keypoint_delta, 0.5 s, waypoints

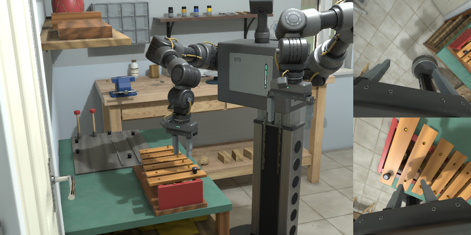R 5 566 1409, 0 100 0, -84 0 55, 44. L 322 376 1163, 0 100 0, -72 0 70, 110. Base. Camera 740, -1 29 96, 100 3 0

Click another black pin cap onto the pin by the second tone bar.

R387500667492501489508501509 L500500500 B500500500
